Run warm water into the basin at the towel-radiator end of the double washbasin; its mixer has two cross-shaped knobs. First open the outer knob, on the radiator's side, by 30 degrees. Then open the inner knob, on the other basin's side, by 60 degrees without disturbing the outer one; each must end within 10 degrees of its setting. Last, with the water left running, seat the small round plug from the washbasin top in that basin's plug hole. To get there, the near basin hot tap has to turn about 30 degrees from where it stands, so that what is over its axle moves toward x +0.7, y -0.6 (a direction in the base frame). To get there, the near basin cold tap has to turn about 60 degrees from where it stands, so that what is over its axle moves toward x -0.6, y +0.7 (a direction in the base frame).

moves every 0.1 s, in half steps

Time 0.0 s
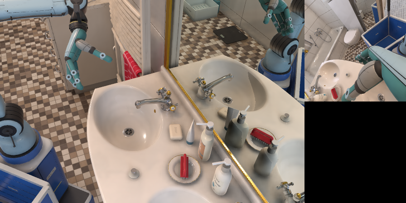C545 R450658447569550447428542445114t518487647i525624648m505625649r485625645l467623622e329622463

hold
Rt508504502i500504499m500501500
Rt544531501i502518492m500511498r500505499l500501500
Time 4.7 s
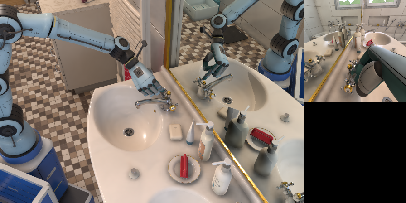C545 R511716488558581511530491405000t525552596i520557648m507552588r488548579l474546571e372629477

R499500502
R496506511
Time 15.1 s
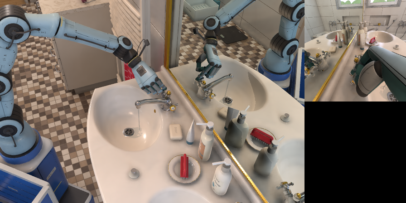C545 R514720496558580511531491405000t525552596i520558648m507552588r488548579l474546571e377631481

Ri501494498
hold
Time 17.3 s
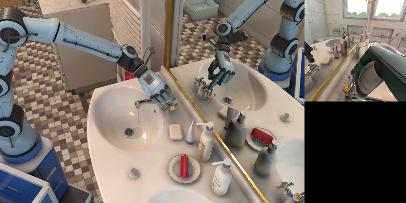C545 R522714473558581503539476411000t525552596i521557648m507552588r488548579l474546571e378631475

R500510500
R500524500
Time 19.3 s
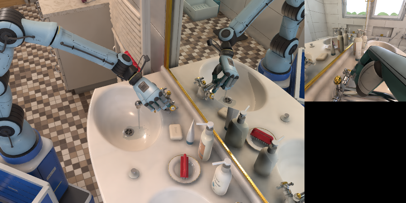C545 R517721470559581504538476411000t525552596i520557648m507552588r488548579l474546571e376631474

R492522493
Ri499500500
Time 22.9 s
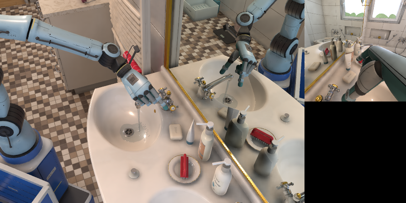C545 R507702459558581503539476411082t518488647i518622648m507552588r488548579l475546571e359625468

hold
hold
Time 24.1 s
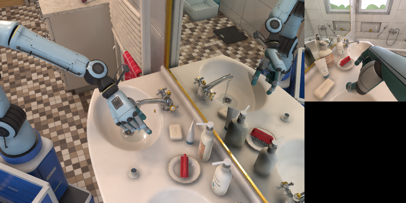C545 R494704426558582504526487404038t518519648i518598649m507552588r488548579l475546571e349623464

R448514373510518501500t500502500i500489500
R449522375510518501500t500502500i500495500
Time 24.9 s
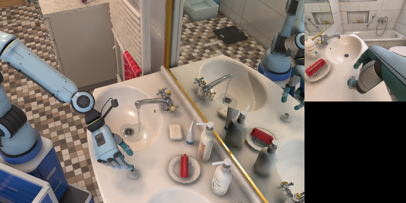C545 R481718396557582504509499400024t518527647i518584649m508552588r488548579l475546571e353624460

R495538484
hold
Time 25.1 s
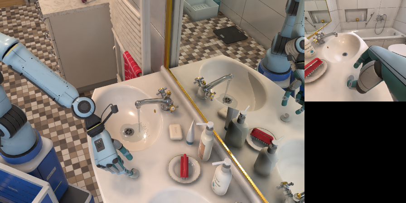C545 R481722394558582504507500400027t518524648i518587649m508552588r488548579l475546571e354625459

R499506497
hold
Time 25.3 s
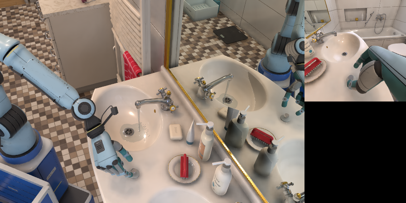C545 R480723394558582504507500400027t518524648i518587649m508552588r488548579l475546571e355625458

hold
R502510501t500503500i500498500
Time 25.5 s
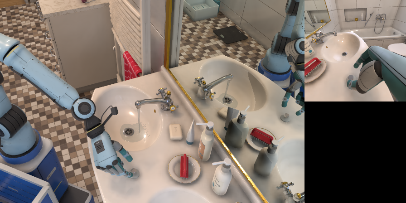C545 R480723394558582504507500400027t518524648i518587649m508552588r488548579l475546571e355625458

R506522502t500506500i500494500
R510532501
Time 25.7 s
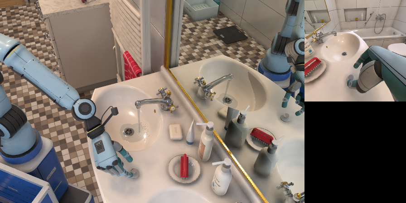C545 R481724394558582504507500400024t518527648i518585650m508552588r488548579l475546571e356625458

R512536502t500508498i500492498m500500499r500500499l500500499
R512534502t500501500i500498500m499500500r499500500l500501500
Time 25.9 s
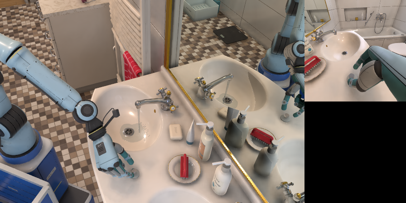C545 R482727394558582504507500400017t518531648i518581649m508552588r488548578l475546571e357626457

R510532503t500504499i500495499r500500499
R508522502t501512497i502486497m500500497r500501497l500501498
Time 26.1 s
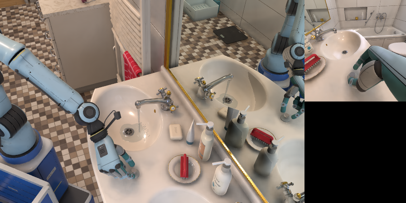C545 R483730394557582504507500400016t518532648i519579649m507552588r488548578l475547571e359627457

R504514501t500500501i499499500m500500501r500500501l500499500
R502508501i499501501l500499501
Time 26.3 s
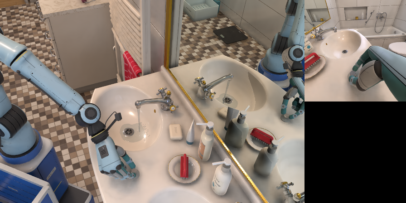C545 R483731394558582504507500400007t518537647i519573648m507551586r488548577l474547570e360627456

Rt500504499i500497499m500500501r500500501l501500500
R500504500t502521494i503480494m500500497r500500497l501501497
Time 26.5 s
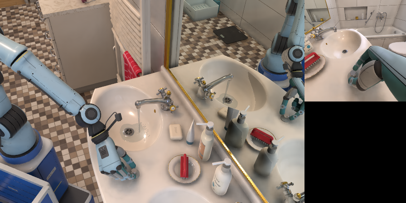C545 R483732394558582504507500400011t518535648i519575648m507551588r488548579l474546571e360627456

R500504500t503532488i505470488m500500496
Rm500500496r500500496l501500497
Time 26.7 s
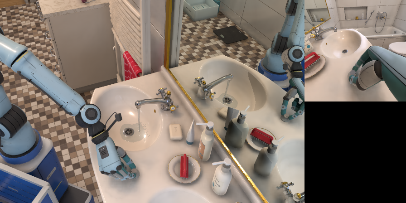C545 R483732394558582504507500400004t518539647i520571648m507551585r488548576l475547568e361628456

Rt503528489i504473488m500500496r500500497l501501497
Rm500500496r500500497
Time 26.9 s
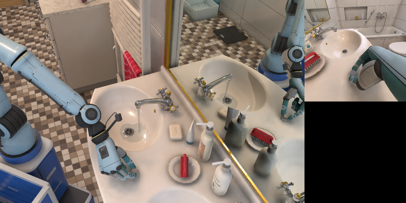C545 R483732394558582504507500400004t518540647i521571648m507551583r488548574l475547566e361628456

Rm500500496r500501497l500500497
Rm500500496r500501497l500500497
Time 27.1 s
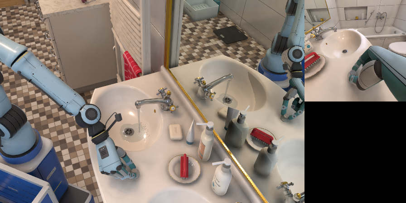C545 R483732394558582504507500400004t518540647i521571648m507552580r488548572l475548565e361628456

hold
R500498500m500501497r500501497l500501497
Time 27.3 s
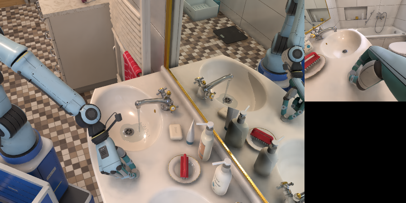C545 R483732394558582504507500400004t518540647i521571648m507552578r488549570l475548563e361628456

R500482500
R500460500499496502500
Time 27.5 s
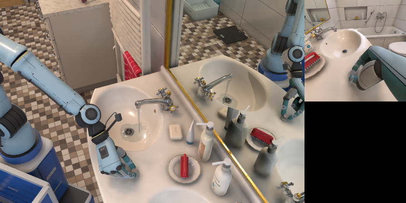C545 R483732394557582504507500400004t518540647i520571648m507552576r488549568l474549561e360627456

R500430500500494500500t504528489m500501498r499501498l500501499
R498408506500490500500
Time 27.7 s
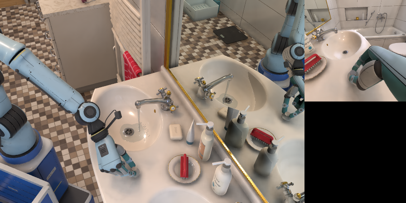C545 R483727394557582505508500400005t518540647i520571648m507553576r488549568l474549561e359626457

R492406531500486500500
R485418560500484500500t505528489r500502499
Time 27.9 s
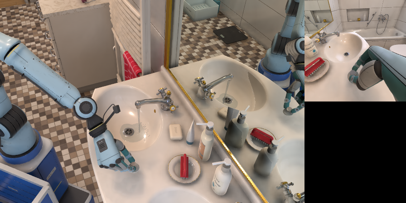C545 R483720395557582506511500401005t518540647i520571648m507553574r488550567l474550560e355624459

R479446594500484500500
R472478617500484500500
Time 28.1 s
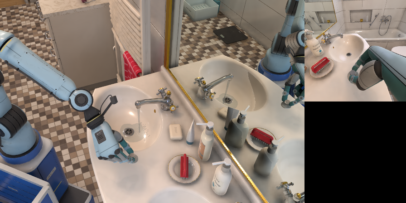C545 R481714402557582509515500401005t518539647i520571648m507553574r488551566l474550560e349623461

R470502631500486500500
R468514637500486500500
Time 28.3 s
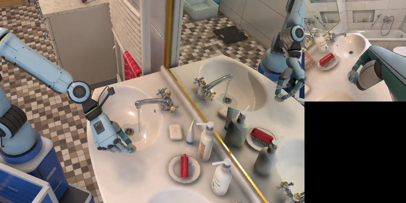C545 R479713412557582510519499402005t518539647i520571648m507553574r488552566l474550560e344622464

R467520639502486501500
R467520639502484501500
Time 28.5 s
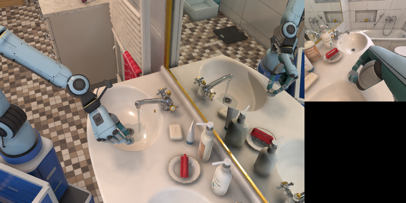C545 R477715423556582512522499402005t518539647i520571648m507553574r488552566l474550560e339622465

R467522639502484501500
R468526637502484501500
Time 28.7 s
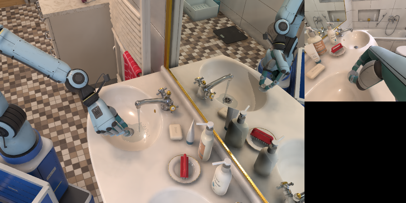C545 R474716434556582515526499403005t518539647i520571648m507553574r488552566l474550560e335623466

R471536633502484501500
R475548626502484501500
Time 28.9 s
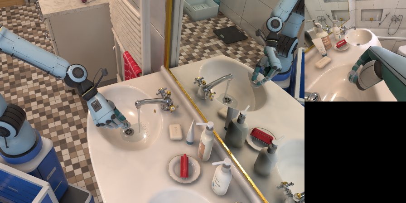C545 R472718444555582517530500405005t518539647i520571648m507553574r488552566l474550560e332623466

R482564612502484501500
R488574593502486501500
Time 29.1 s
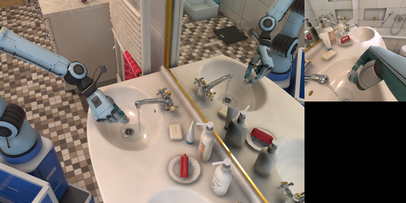C545 R470723454554582519534500406005t518539647i520571648m507553574r488552566l474550560e332624465

R494584572502486501500
R499592556500486500500
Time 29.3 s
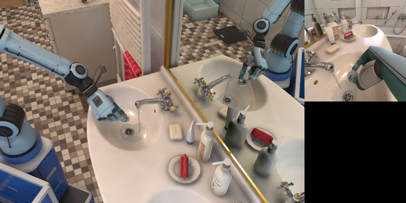C545 R470729460553582521537500407005t518539647i520571648m507553574r488552566l474550560e335624465

R503598543500486500500t505528489
R506602535500488500500
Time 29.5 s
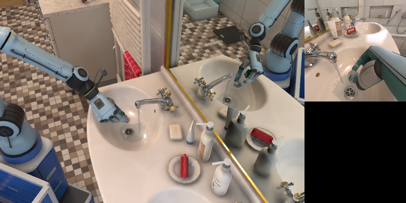C545 R470736464553582523540499408005t519539647i520571648m507553574r488552566l474550560e339626466

R508604530502488501500
R509602526502490501500
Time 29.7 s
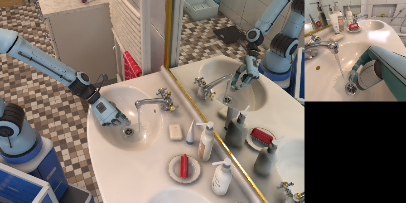C545 R470745467552582524543500410005t519539647i520571648m507553574r488552566l474550560e344628466

R508588521502492501500
R505572516500494500500e539536508
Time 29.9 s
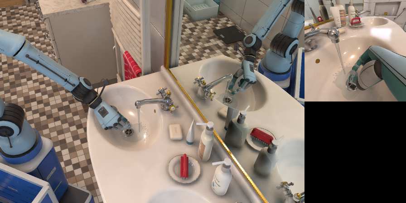C545 R471752469551582526545500411005t519539647i520571648m507553574r488552566l474550560e350630467

R503544511
R501524504
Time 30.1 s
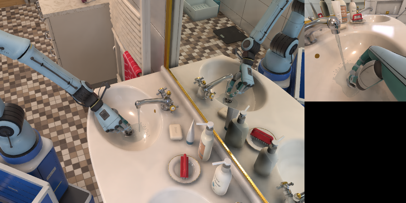C545 R472757470551582527547500412005t519539647i520571648m507553574r488552566l474550560e352633468

R501508503500498500500
R500502500
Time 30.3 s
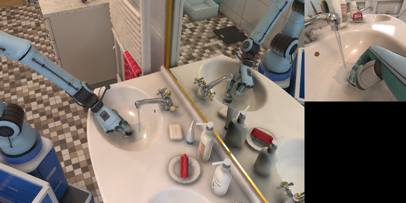C545 R472758470550582527547500412005t519539647i520571648m507553574r488552566l474550560e353634468

hold
hold
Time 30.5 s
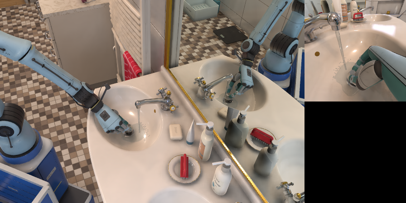C545 R472758470550582527547500412005t519539647i520571648m507553574r488552566l474550560e352634468

R498512499
R498522499
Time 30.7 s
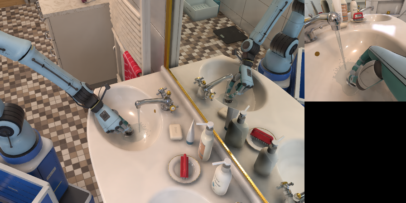C545 R472758470550582527547500412005t519539647i520571648m507553574r488552566l474550560e353634468

R498530499
R499528497
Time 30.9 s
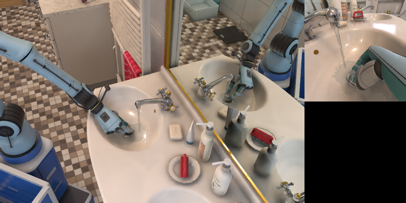C545 R471761470550582527547500412005t519539647i520571648m507553574r488552566l474550560e354635468

R499524497
R498524499
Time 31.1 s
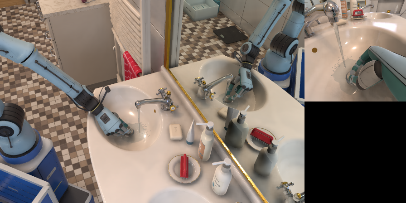C545 R471763470550582527547500412005t519539647i520571648m507553574r488552566l474550560e355636468

R500524500
R497526501501500498500
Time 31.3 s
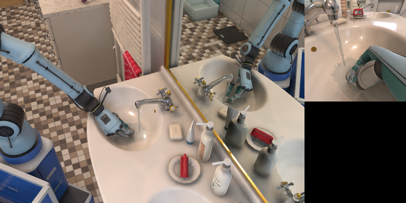C545 R472764470550583527547500412005t520539647i521571648m507553574r488552566l474550560e356636468

R497530501
R497534501t501528489
